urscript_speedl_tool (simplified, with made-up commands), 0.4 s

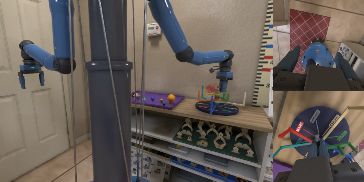R 573 212 982, 0 100 0, 17 0 -99, 9. L -625 153 896, -3 100 2, 52 0 85, 94. Base. Camera 339, 0 21 98, 100 1 0

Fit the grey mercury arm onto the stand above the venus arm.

right: speedl(in_tool([0.000, 0.000, 0.015, 0.00, 0.00, 0.00]), a=5)
right: rq_move(147)
left: speedl(in_tool([0.000, 0.000, 0.000, 0.00, 0.00, 0.00]), a=5)
left: rq_move(0)
set_base([0.000, 0.000, 0.000])
